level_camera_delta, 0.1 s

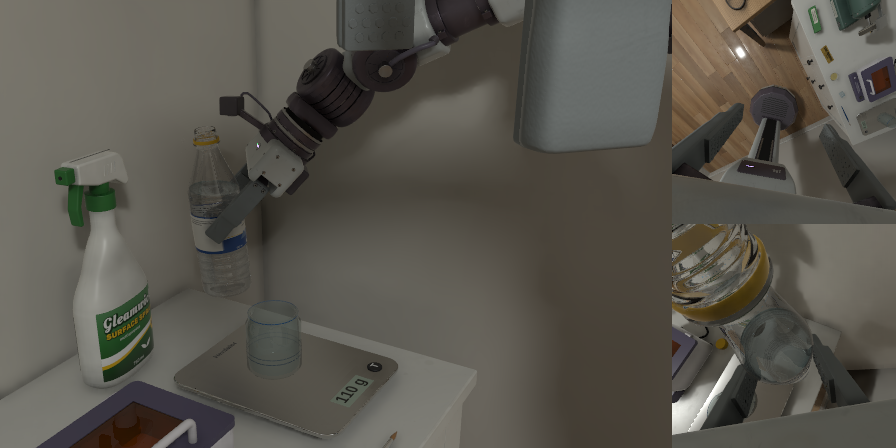R -150 356 894, -67 74 -7, -14 -3 99, 59. L 27 24 185, 0 100 0, -27 0 96, 104. Camera 508, 0 37 93, 100 0 0

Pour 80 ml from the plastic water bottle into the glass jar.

R542491486508501485492 L501500499500500500500
